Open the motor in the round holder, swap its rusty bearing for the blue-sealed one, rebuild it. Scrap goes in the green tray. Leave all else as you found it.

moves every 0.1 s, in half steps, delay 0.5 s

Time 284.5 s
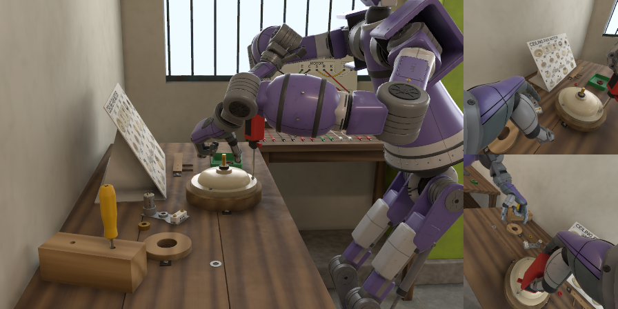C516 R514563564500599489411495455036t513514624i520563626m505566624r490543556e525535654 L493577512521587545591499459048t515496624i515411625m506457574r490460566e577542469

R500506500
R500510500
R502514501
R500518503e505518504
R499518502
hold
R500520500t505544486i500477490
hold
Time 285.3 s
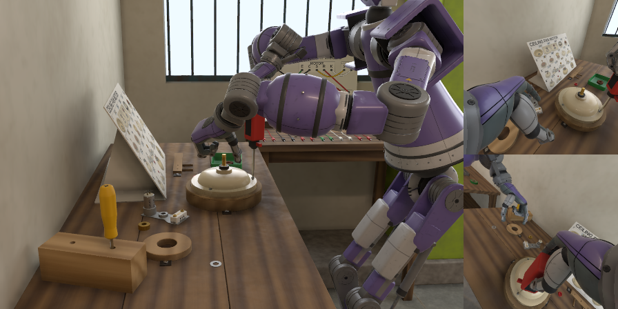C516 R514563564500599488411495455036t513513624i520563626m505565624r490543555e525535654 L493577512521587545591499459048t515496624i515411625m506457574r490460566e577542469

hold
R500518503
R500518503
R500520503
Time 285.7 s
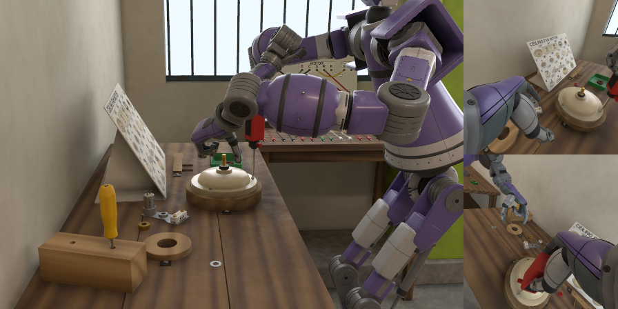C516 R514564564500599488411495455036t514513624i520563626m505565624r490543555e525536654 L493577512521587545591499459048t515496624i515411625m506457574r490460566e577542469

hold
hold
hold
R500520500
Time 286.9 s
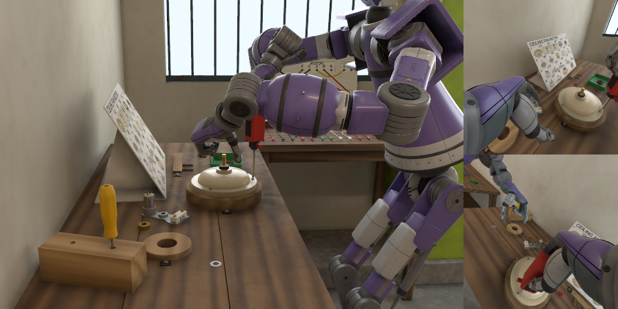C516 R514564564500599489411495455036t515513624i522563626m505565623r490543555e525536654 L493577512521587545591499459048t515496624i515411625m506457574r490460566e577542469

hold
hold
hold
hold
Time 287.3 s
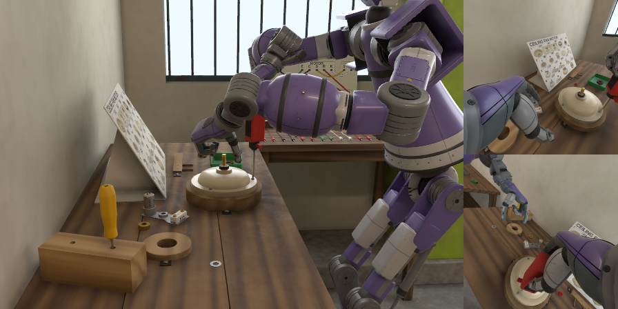C516 R514565564500599489411495455036t515513624i522563626m505565623r490543555e525536654 L493577512521587545591499459048t515496624i515411625m506457574r490460566e577542469

hold
Rt510544486i498479491m500482492
R498516503500502500500
Rt515545486i498482492
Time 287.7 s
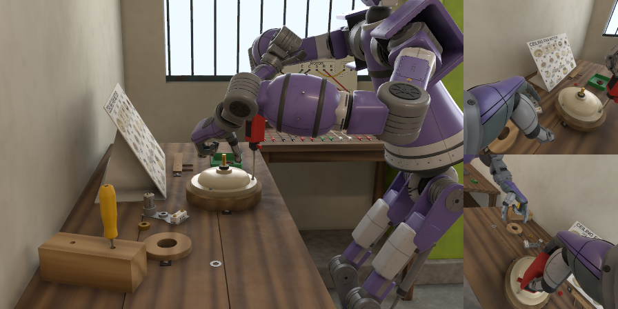C516 R515565564500599489411495455036t513513624i522563626m505566624r490543555e525537654 L493577512521587545591499459048t515496624i515411625m506457574r490460566e577542469

Rt516546487
hold
Rt517546486
hold
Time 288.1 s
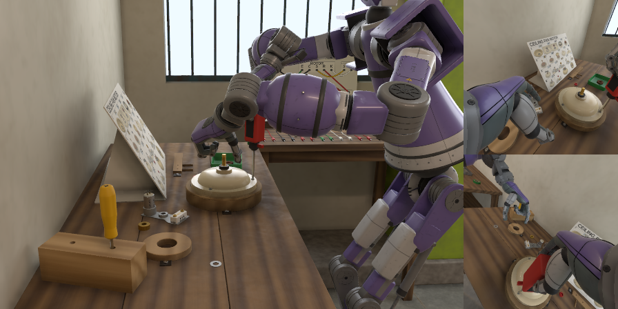C516 R515565564501599489412496453036t507512623i523560625m507566624r490544555e525537654 L493577512521587545591499459048t515496624i515411625m506457574r490460566e577542469

Rt518546486
Rt519546485
R499514502500504500500
R500510500499490502500t520547485m498482492
R500506500497476500500
R500502500498468499500
R501496498500466500500t517546485i497479491
R503492500499464502500
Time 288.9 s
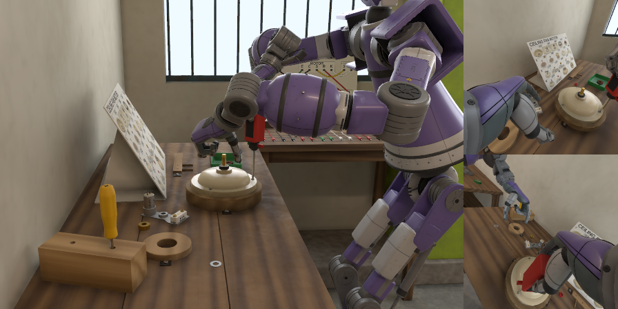C516 R515565564501599489412496452036t509512624i523560625m507566624r490544555e525536654 L493577512521587545591499459048t515496624i515411625m506457574r490460566e577542469

R504490498497464500500
R503488500498470499500t507545485i495476490m498484493
R503486500498476499500
R503488500t500544486m499488495
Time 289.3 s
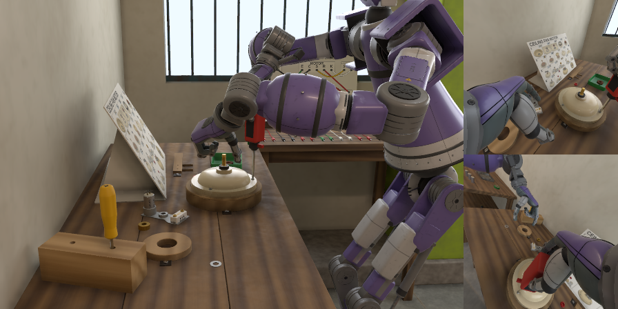C516 R515565564504599490428496431036t520513624i525563626m507565623r490543555e526535659 L493577512521587545591499459048t515496624i515411625m506457574r490460566e577542469

R500498500500500497500t495544486
R499498502500516497500
R497498500500530500500t494545486
R500496500500532500500
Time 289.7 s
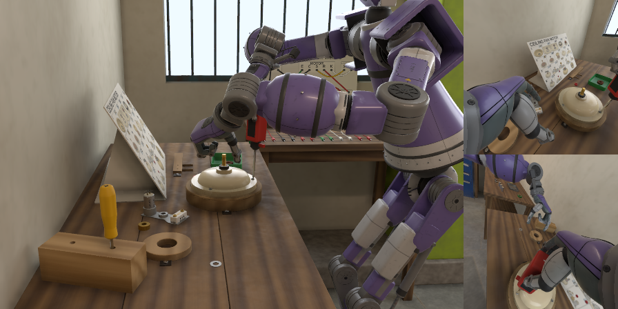C516 R515563564505599490443495418034t530513624i527563626m505561623r490543555e527534662 L493576512521587545591499459048t515496624i515411625m506457574r490460566e577542469

R500494500500530500500t494544486
R498496499500518500500
hold
R500498500
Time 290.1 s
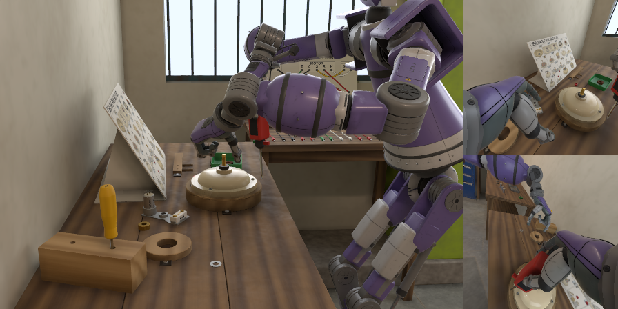C516 R515563564505599489435495424035t528512624i527563626m506562623r490543555e527534662 L493577512521587545591499459048t515496624i515411625m506457574r490460566e577542469

hold
Rt498544486m500485493
hold
hold
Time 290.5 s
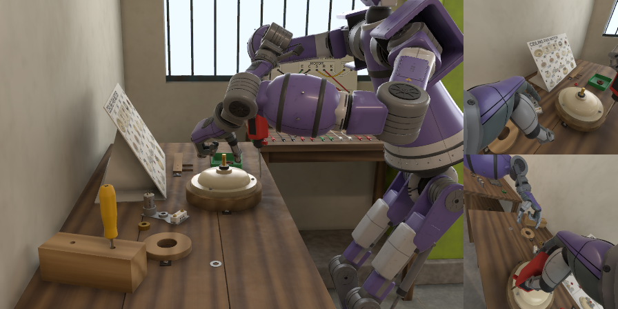C516 R515562564503599489425495434036t522513624i527563626m506564624r490543555e526534659 L493577512521587545591499459048t515496624i515411625m506457574r490460566e577542469

R500490500
R500482500
R500484500
hold
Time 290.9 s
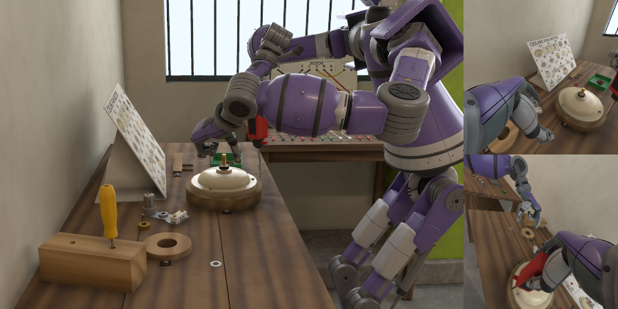C516 R515562564503599489426495433036t519513624i528562626m507565624r490543555e526534660 L493577512521587545591499459048t515496624i515411625m506457574r490460566e577542469

hold
Rt504544486i492476489m498483492 B500500501
B502501506
B506503516
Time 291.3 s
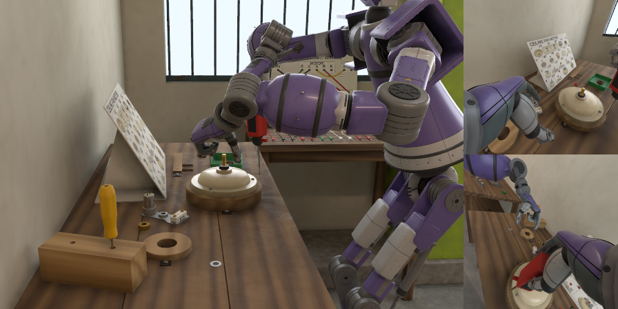C516 R515560564503599489426495433036t518513624i528562626m508566624r490543555e526533659 L493577512521587545591499459048t515496624i515411625m506457574r490460566e577542469

B511506527
B515508538
B518510550
B521512558
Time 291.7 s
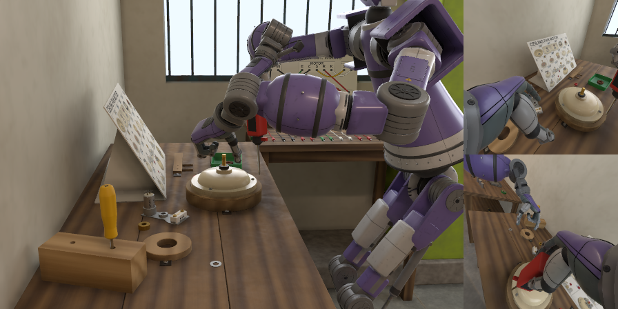C516 R515560563503599489426495433036t519513624i526563626m507565624r490543555e525533659 L494577510521587546592499460048t515496624i515411625m506457574r490460566e578542469

B524514567
B526515572
B529516579
B530517582
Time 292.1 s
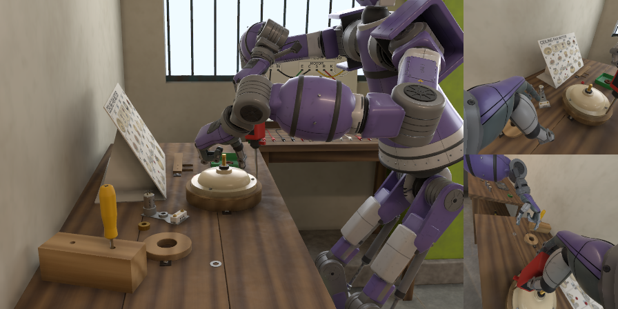C516 R512560550505599489433495426036t519513624i526563626m507565624r490543555e513533645 L496577495516587547595499469048t515496624i515411625m506457574r490460566e585542462

B529518581
B529518580
B528517579
B527515575
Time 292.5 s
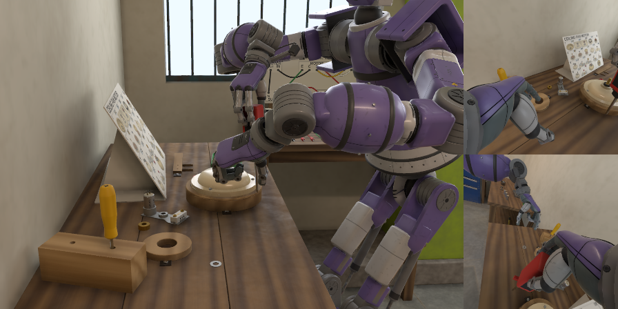C516 R513560521507599490450495414036t519513624i526563626m507565624r490543555e493533615 L508577465506587550599499490048t515496624i515411625m506457574r490460566e601542450

B525515571
B523513563
B520511554
B516509545
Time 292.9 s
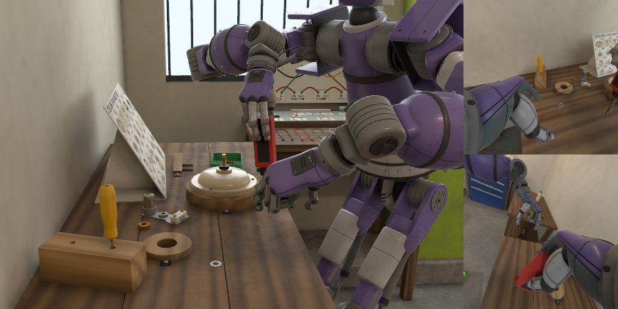C516 R520560490509599492472495404036t519513624i526563626m507565624r490543555e479533577 L528577434494586550599499513048t515496624i515411625m506457574r490460566e623542442

B512507533
B509504523
B504502512
hold
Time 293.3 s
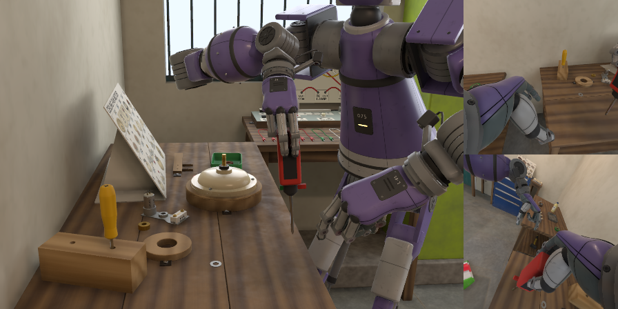C516 R532560465510599494492495400036t519513624i526563626m507565624r490543555e474533544 L552577411484586548594499533048t515496624i515411625m506457574r490460566e641542439

hold
hold
R500498500t501544486i494474489m499484493
hold
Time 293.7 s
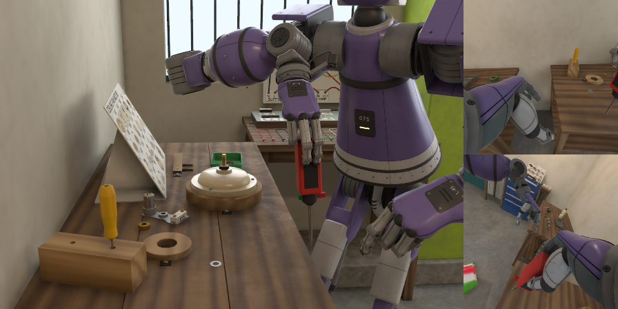C516 R536560458511599495498495400036t519513624i526563626m507565624r490543555e474533531 L559577406481586547592499539048t515496624i515411625m506457574r490460566e648542439

hold
Ri501477491
hold
hold
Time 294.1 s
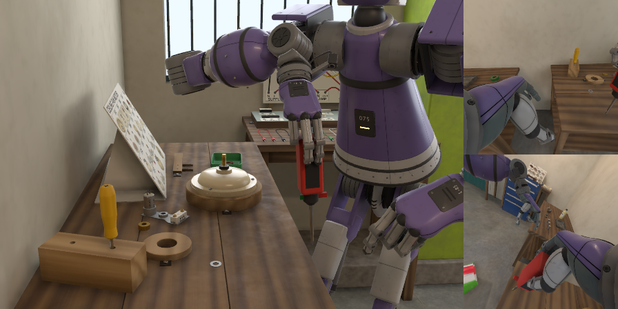C516 R536560459511599495498495400036t519513624i524563626m507565624r490543555e474533532 L559577407481587547592499539048t515496624i515411625m506457574r490460566e648542439

R487466500500506500500t500543486
R473432502500512500500
R462404501502518501500
R459400501502520501500t499543486i500476490
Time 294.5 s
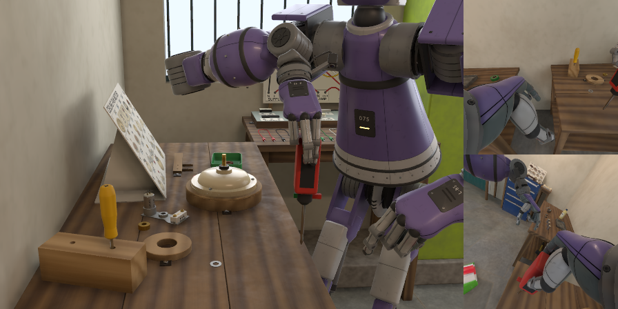C516 R536560459511599495498495400035t519513624i520564626m506564623r490543555e474533532 L559577407481587547592499539048t515496624i515411625m506457574r490460566e648542439

R457392500502520501500
R456392501502520501500
R456392501502520501500
R456392501502520501500
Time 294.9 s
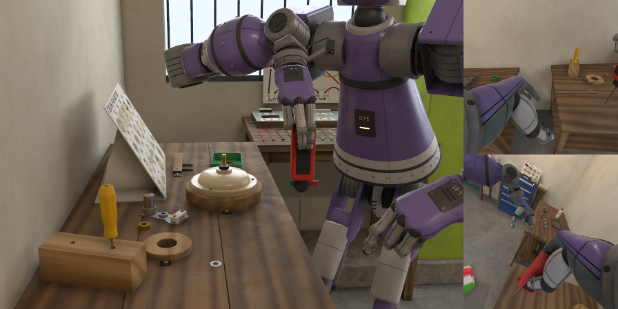C516 R530546459510599494488496401035t519513624i520564626m507564623r490543555e473526532 L559577407481587547592499539048t515496624i515411625m506457574r490460566e648542439

R453398502502520501500
R449404501500522503500
R443428502502526501500
R439452501502530501500e500450523
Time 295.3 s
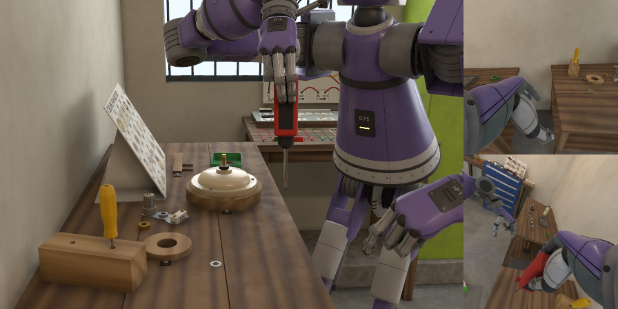C516 R522527459509599494476496403036t516513624i523563626m507565624r490543555e473512532 L559577407481586547592499539048t515496624i515411625m506457574r490460566e648542439

R428476502502534501500e498462529
R422490503500538503500e497476523
R418498502502540504500e495482526
R416498501502538504500e499478522
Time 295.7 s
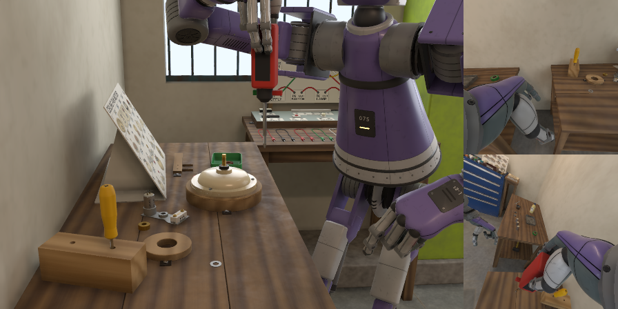C516 R510507459507600494458497409036t516513624i524563626m507565624r490543555e474500532 L559577407481586547592499539048t515496624i515411625m506457574r490460566e648542439

R416496501502538501500t504543487e499482517
R419500501502538501500e500492510
R419498501502538504500e504484508
R420498502502538504500e506480505
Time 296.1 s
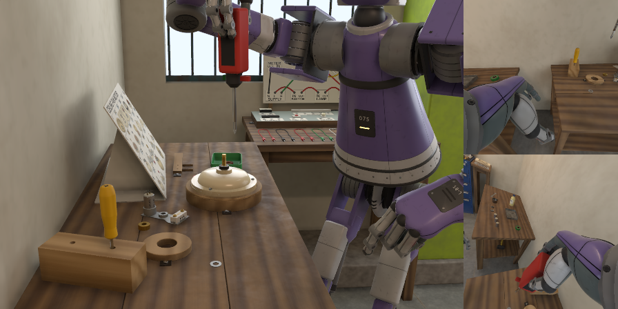C516 R496505459504600493438497422036t516513624i524563626m507565624r490543555e473494538 L559577407481586547592499539048t515496624i515411625m506457574r490460566e648542439

R419494503500538503500e506484502
R418498502502538501500
R418498502503538502500
R419498501503538502500
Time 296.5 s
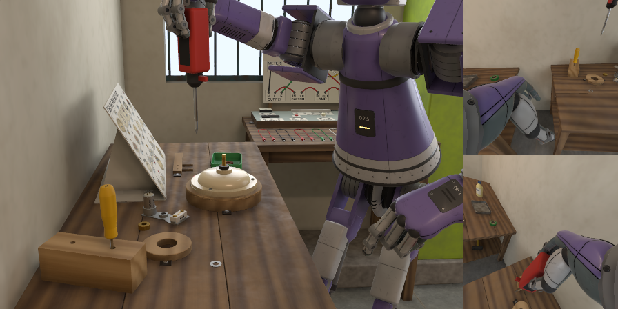C516 R478505459501600494419498441036t516513624i524563626m507565624r490543555e474491540 L559577407482586547592499539048t515496624i515411625m506457574r490460566e648542439

R424504500502538504500
R427516499502538504500t505544486i496476490
R432536500500532503500
R436558501502526501500
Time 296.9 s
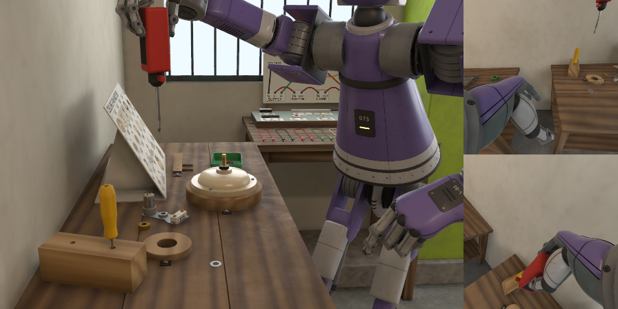C516 R461505460499600495406498466036t516513624i524563626m507565624r490543555e475489539 L559577407481587547592499539048t515496624i515411625m506457574r490460566e648542439

R442582500502524501500i502477490
R447596500500524503500
R453600499500522503500t500543486i501476490
R452600501502522501500
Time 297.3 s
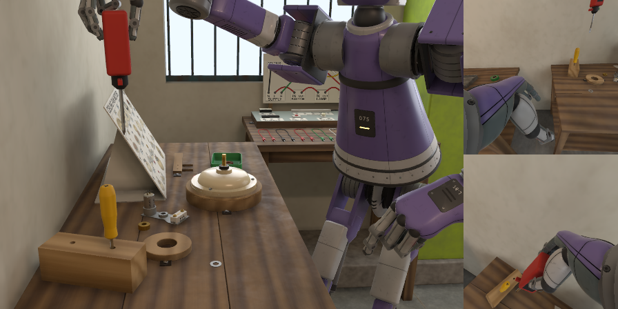C516 R443510460497600497400496493035t518513624i518564626m506564623r490543555e477490534 L559577407481587547592499539048t515496624i515411625m506457574r490460566e648542439

R452604501502522501500
R454596500500522503500
R460586499500520503500
R467568500500516500500
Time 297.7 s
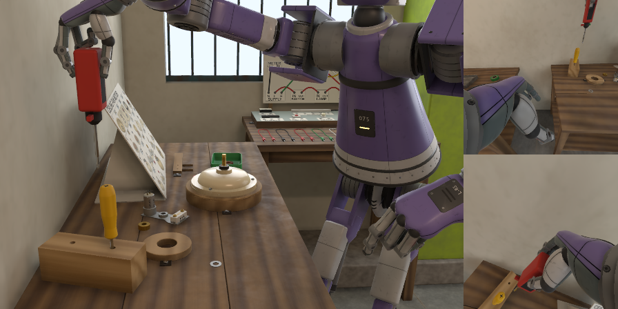C516 R432530460495600499401496510036t519513624i524563626m507564623r490543555e476498531 L559577407481587547592499539048t515496624i515411625m506457574r490460566e648542439

R483534499500508500500
R494510501
R502498501
hold
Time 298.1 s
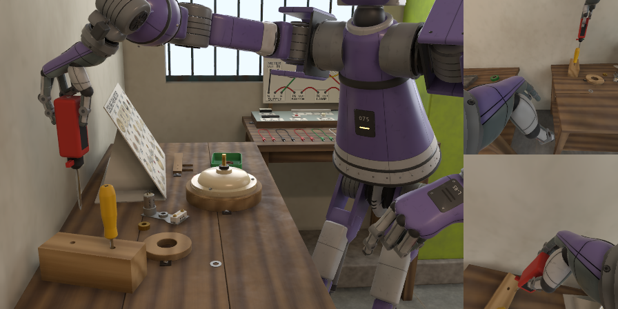C516 R423550460495600501403495525036t518513624i523563626m507564623r490543555e477508525 L559577407481587547592499539048t515496624i515411625m506457574r490460566e648542439

hold
hold
R503516500499502504500t500544486
R505532496498502509500
